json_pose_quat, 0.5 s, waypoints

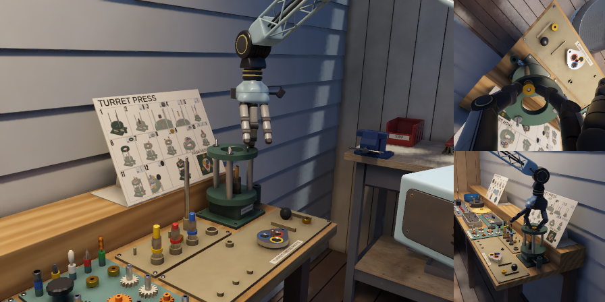R 907 -37 239, -5 2 -100, -91 40 5, 22, tips 0 -25 177, 30 127 155, 0 20 178, -30 126 156. Camera -99 604 488, 85 -47 -24, -48 -88 2
{"arm": {"position": [0.907, -0.037, 0.239], "rotation": [0.014, 0.546, -0.838, -0.023], "gripper": 0.022, "thumb": [0.000, -0.025, 0.177], "index": [0.030, 0.127, 0.155], "middle": [0.000, 0.020, 0.178], "ring": [-0.030, 0.126, 0.156]}}

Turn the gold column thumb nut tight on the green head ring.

{"arm": {"position": [0.906, -0.038, 0.238], "rotation": [0.014, 0.545, -0.838, -0.023], "gripper": 0.006, "thumb": [0.000, -0.009, 0.170], "middle": [0.000, 0.010, 0.175]}}
